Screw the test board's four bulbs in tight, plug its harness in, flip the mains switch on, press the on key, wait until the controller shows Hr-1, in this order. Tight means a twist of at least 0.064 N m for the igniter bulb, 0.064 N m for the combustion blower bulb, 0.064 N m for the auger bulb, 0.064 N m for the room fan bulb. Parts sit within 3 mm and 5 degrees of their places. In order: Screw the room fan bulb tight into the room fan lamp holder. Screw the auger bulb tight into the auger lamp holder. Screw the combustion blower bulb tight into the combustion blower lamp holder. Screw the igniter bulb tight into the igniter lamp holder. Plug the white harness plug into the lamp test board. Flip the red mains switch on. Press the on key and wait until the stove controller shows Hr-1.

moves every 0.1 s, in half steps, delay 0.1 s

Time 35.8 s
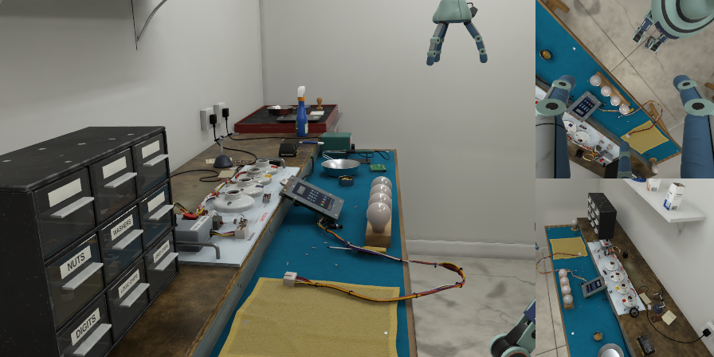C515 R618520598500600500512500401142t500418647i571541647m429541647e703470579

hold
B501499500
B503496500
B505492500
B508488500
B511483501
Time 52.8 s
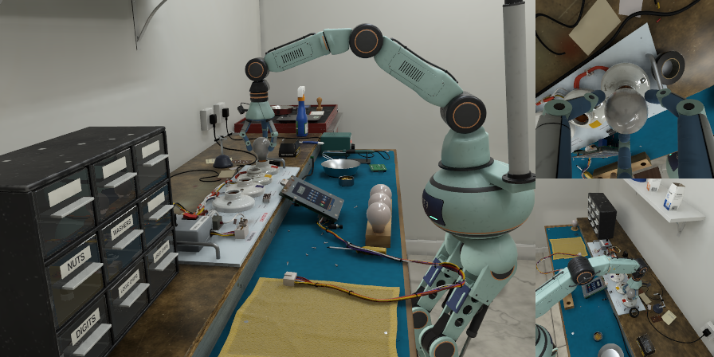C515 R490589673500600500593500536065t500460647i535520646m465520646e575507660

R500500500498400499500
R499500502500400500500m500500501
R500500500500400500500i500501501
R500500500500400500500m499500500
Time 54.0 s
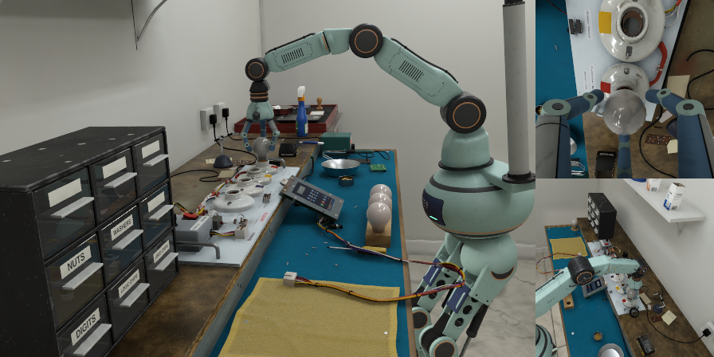C515 R491589673500600500410500543067t500458647i536521647m464520646e575506660

R500500500500400500500
R500500500500400500500
R500498500500400500500
R500500500500406500500
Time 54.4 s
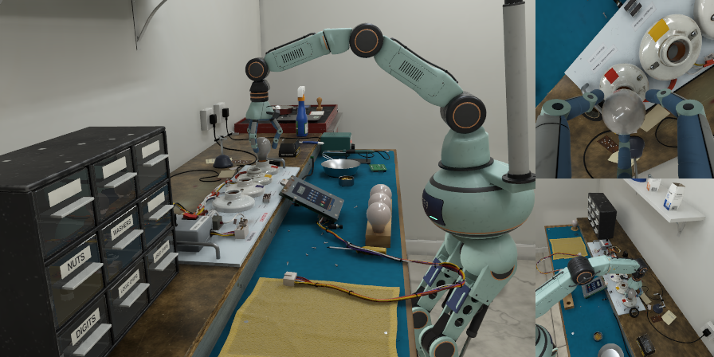C515 R491589673500600500404500471067t500458647i536521647m464520646e575506660

R500500500500440500500
hold
hold
hold
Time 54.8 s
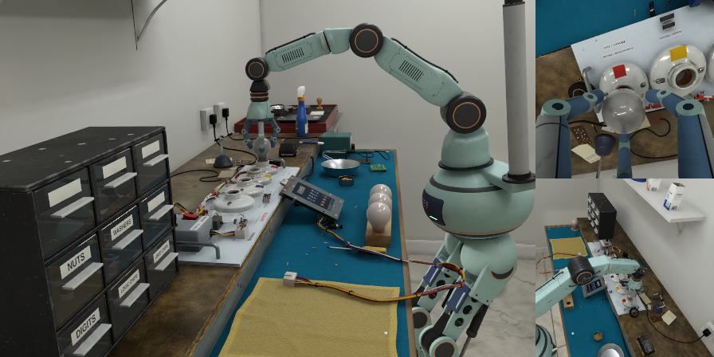C515 R491589673500600500415500447067t500458647i536521647m464520646e575506660

Rt500505500i496497500m504498500
R500500500500502500500
R500500500500504500500t500505500i495497500m504498500
R500500500500508500500t500500499i495497500m504498500
R500500500500530500500t500499500i495497500m504498500
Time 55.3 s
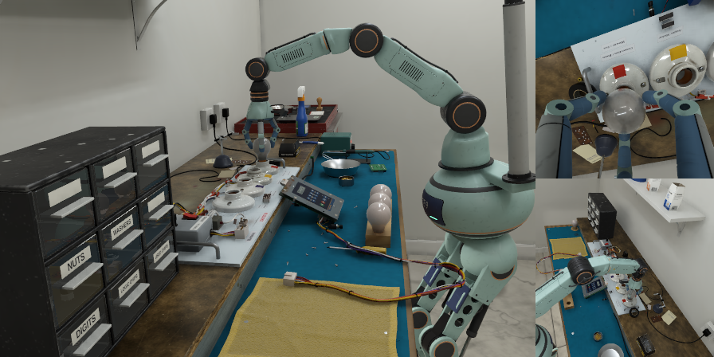C515 R491589673500600500414500449059t500462647i532518647m467519646e575506660

R500500500500558500500t500504499i496498499
R500500500500580500500t500510498i490495496m509495497
R500502500500594500500t500514497i484491494m516491495
R500500500500600500500t500514496i483490493m518490494
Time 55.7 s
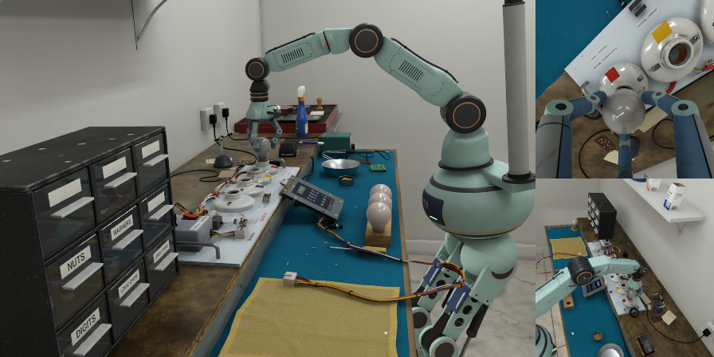C515 R491589673500600500400500493056t500463646i530517647m468518646e575506660

R500500500500600500500m517490494
R500500500500600500500
R500500500500600500500
R500500500500600500500
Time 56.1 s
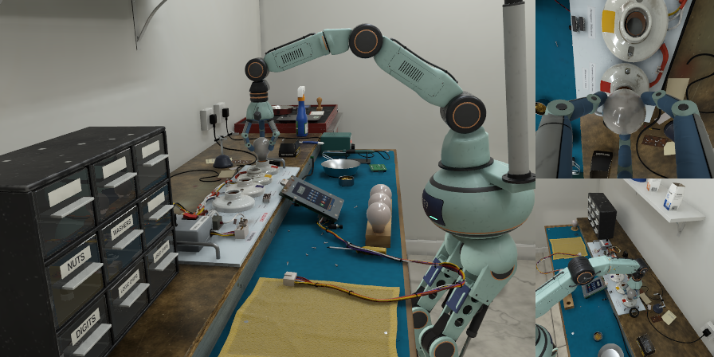C515 R490589673500600500428500569055t500464646i530517646m469519646e575507661

R501500498500600500500
R501500498500600500500
R501500498502602501500
R501500498502600501500
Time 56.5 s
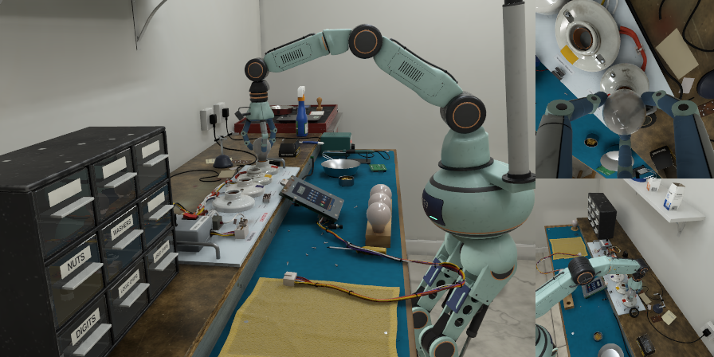C515 R490589673500600500486500599055t500464646i530517646m469519646e575507661

R501500498500598500500
R501500498499600502500
R501500498502600501500t500512497i483491494
R501498498500600500500
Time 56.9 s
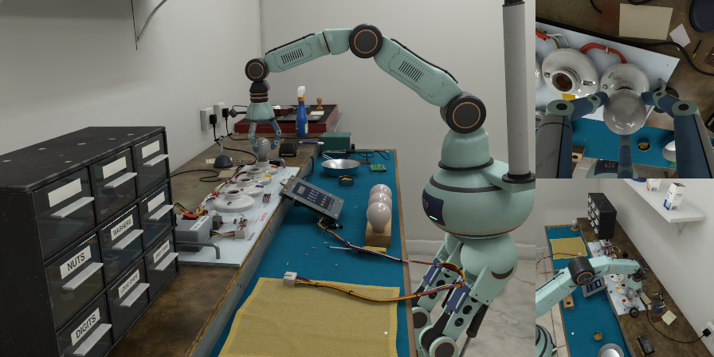C515 R491589673500600500564500577055t500464646i530517646m469519646e575507661

R501500498500600500500
R501500498502600501500
R499500496502594501500
R499498496500558500500
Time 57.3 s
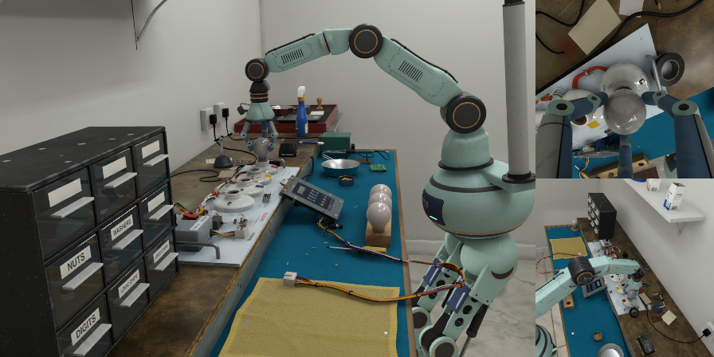C515 R491589673500600500599500515055t500465646i530518646m469519646e575507661

R499498497500522500500
hold
hold
R499498497500496500500t500509498i486494496m512492496
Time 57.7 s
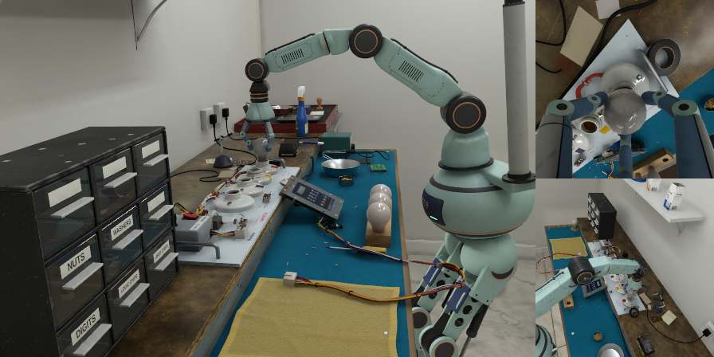C515 R491589673500600500600500505055t500465646i531518646m470519646e575507661

Rt500503499i495498499m504497499
R499498497500496500500t500499500i501500500m499501500
R499500497500490500500t500497500i503501500m497501500
R501500498500468500500t500496500i503502500m497502500
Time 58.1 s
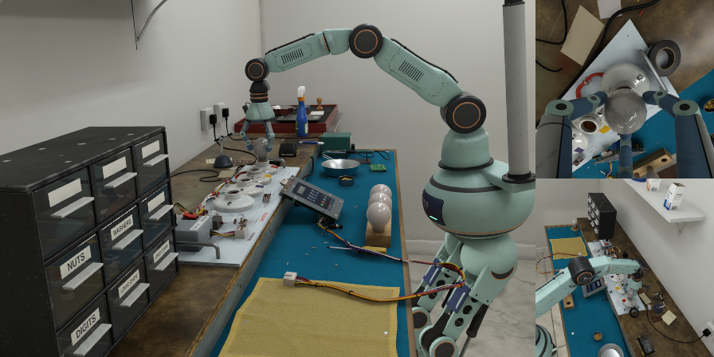C515 R491589673500600500600500507059t500463646i532519647m468520646e575507661

R501500498500442500500i502501500m497501500
R500500500500418500500
R500500500500406500500m499500500
R500500500498400499500i501500500
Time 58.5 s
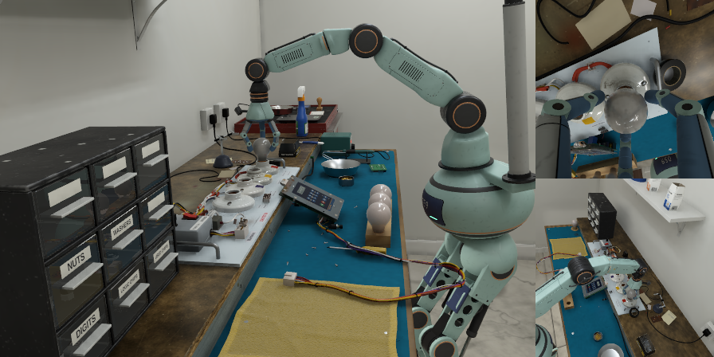C515 R491589673500600500585500553065t500460646i535520647m466521646e575507660

R500500500498402499500t500499500m499500500
R499500502500400500500i501501500
R500500500500400500500
R500500500500400500500
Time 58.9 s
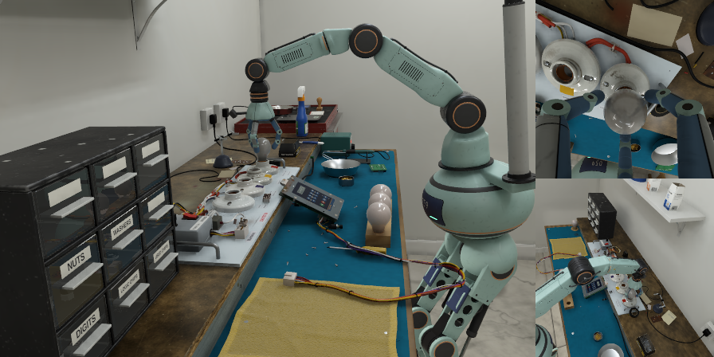C515 R491589673500600500528500596066t500459646i535520647m465521646e575507661

R500500500500400500500
R500500500500402500500
R500500500500400500500
R500498500500400500500
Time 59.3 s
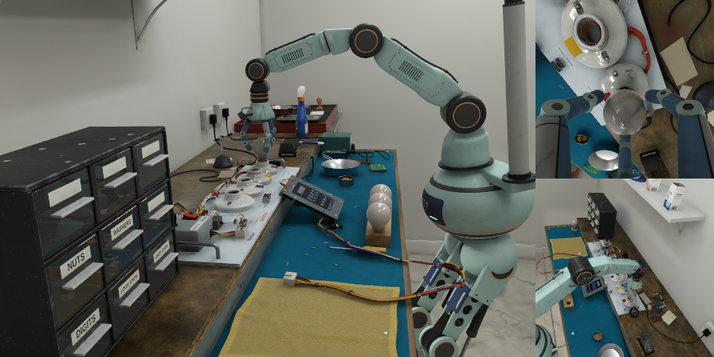C515 R491589673500600500446500584066t500459646i535521647m465521646e575506660

R500498500499400497500
R500500500499398497500
R500502500500400500500
R500500500500400500500
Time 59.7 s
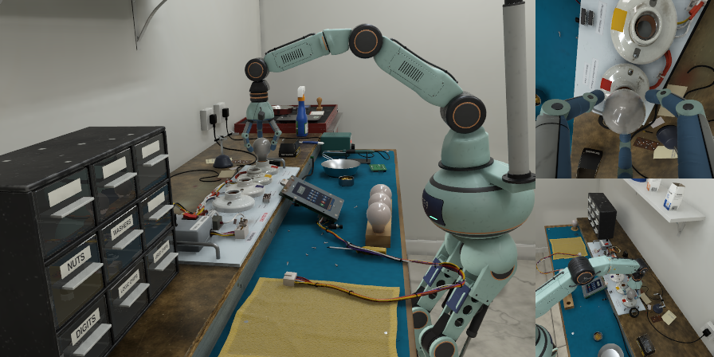C515 R491589673500600500406500534066t500459646i535521647m465521646e575507661

R500500500500400500500
R500500500500402500500
R500500500500406500500
R500500500500440500500
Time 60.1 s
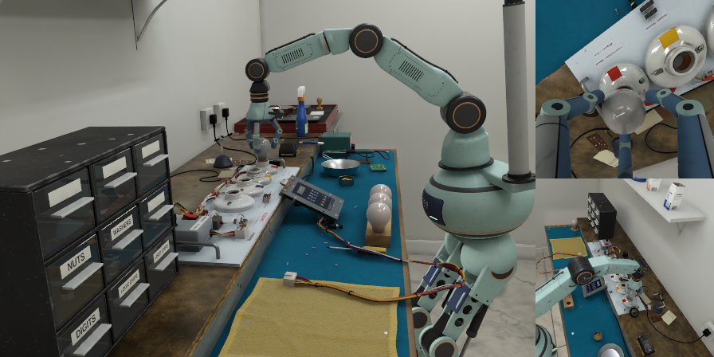C515 R491589673500600500407500462066t500459646i535521647m465521646e575506660

R500500500500480500500
hold
hold
Rt500504501i496497500m503497501
R500500500500502500500
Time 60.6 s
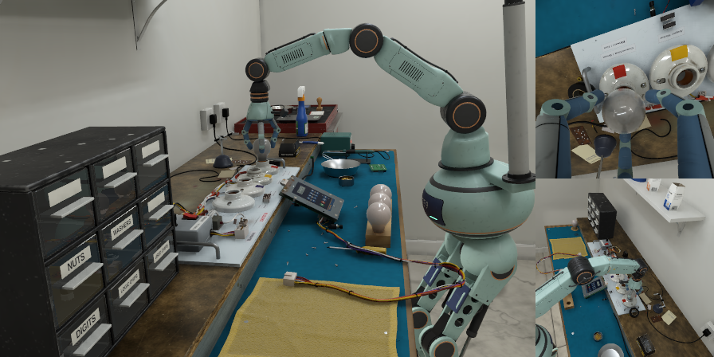C515 R491589673500600500415500447065t500460646i535521647m465521646e575506660

R500500500500504500500t500504500i496497500m504497500
R500500500500508500500t500500499i495497500m505497500
R500500500500530500500i495497500m502499500
R500500500500558500500t500503499i497498499m503498499
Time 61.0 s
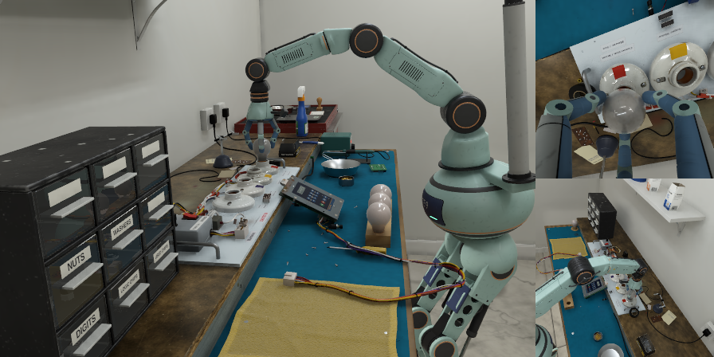C515 R491589673500600500410500456059t500461646i531518647m468519647e575506660

R500500500500580500500t500509499i491495497m510494497
R500500500500594500500t500514497i485492494m516490494
R500500500500598500500t500515497i483491494m518489494
R500500500500600500500
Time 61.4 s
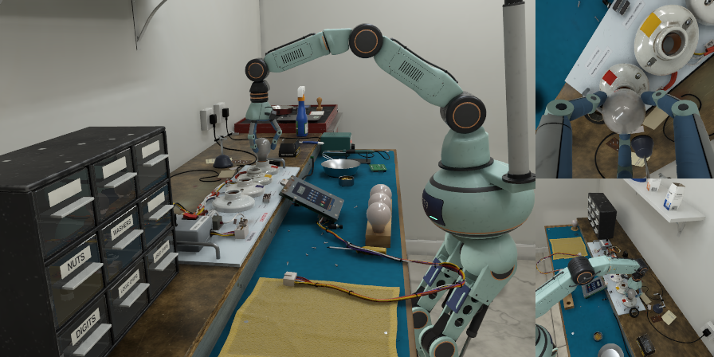C515 R491589673500600500402500520056t500464646i530517646m469518647e575507660

R500500500500600500500
R500500500500600500500t500513496
R500500500502600501500i484490494
R500500500502598501500
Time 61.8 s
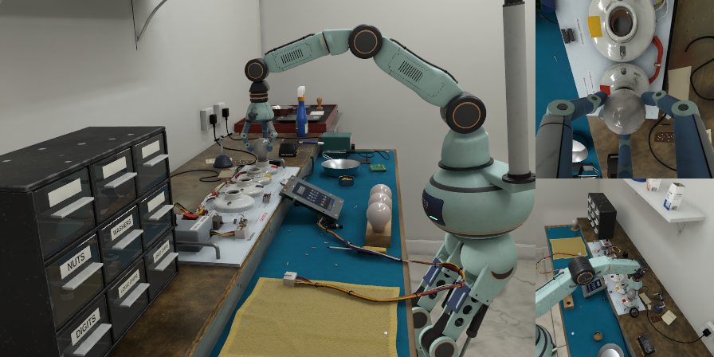C515 R490589673500600500442500582055t500464646i530518646m469519647e574507661

R501500498499600502500
R501500498499602502500
R501500498502600501500
R501500498502600501500m517487494
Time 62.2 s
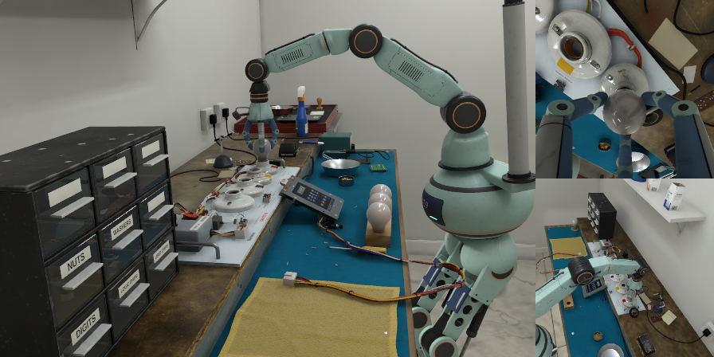C515 R490590673500600500504500600055t500465646i530518646m469519647e575507661

R501500498500600500500
R501500498500602500500
R501500498500600500500
R501500498502598501500
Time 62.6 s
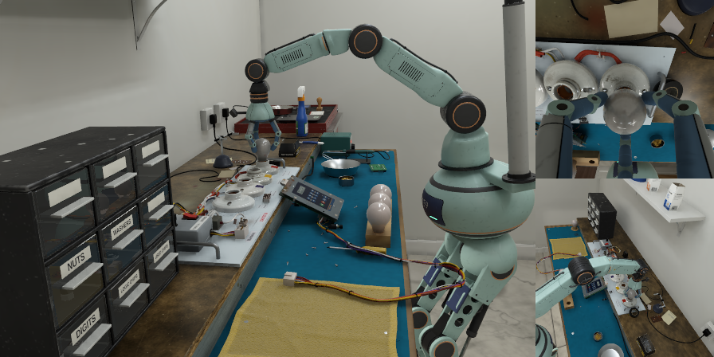C515 R491590673500600500577500564055t500465646i531517646m469519647e575507661

R501500498502600501500
R499500497500594500500i482492494m515487494
R499498497500560500500i478498494m511482494
R501498498500524500500t500512497i476504494m510479494
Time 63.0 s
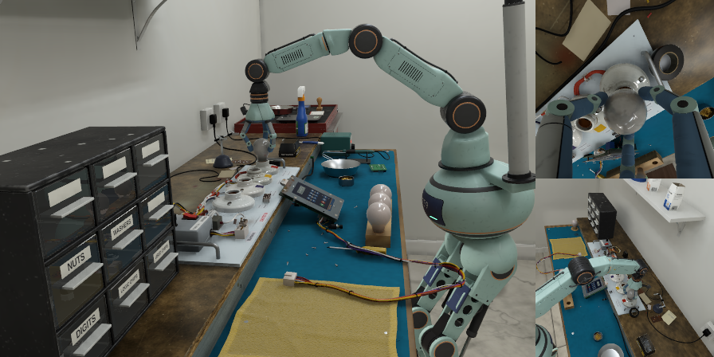C515 R491590673500600500600500509055t500465646i534509646m474525646e575507661

Ri476506495m509476494
R501498498500504500500i475507495m508476494
Ri476506494m508475493
R499498497
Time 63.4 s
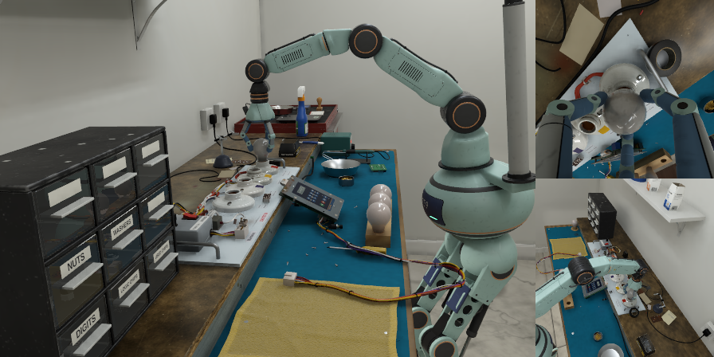C515 R491590673500600500600500507055t500464646i531516647m471520647e575507661

Rt500510498i486495496m511488496
Rt500503499i495498499m505498499
Rt500498500i501499500m501503500
Rt500496500i502500500m499504500
Rt500495500i503501500m497505500
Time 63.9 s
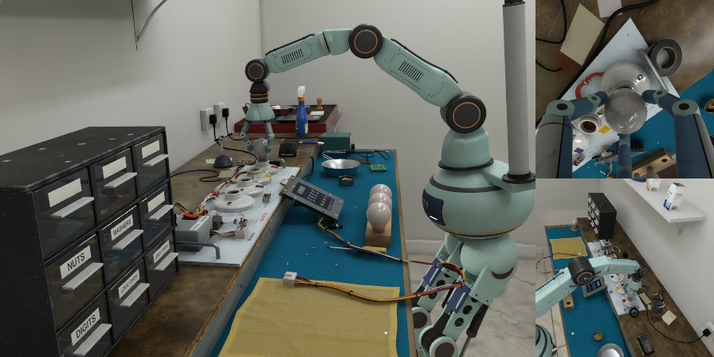C515 R491590673500600500600500506059t500463646i534517647m468519647e575507661

Rt500484500i514509499m486510499
Rt500484500i518512498m484508499
Ri512509499m487505500
Ri504504500
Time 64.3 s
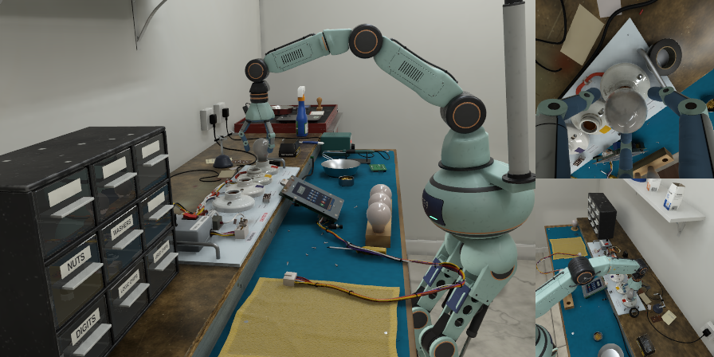C515 R491590673500600500600500506084t500450647i544524647m459526647e575507661

Rm498500500
R500498500
R500488500
R500470500
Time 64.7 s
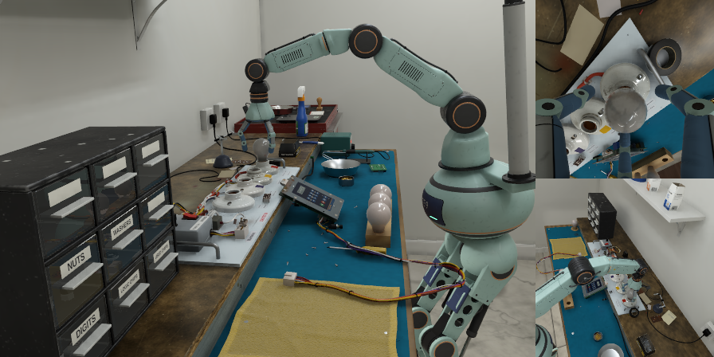C515 R491589673500600500600500506095t500445646i548528647m453528646e575507661

R503446499500498500500
R506428495500492500500
R523432480500468500500
R543452463500440500500
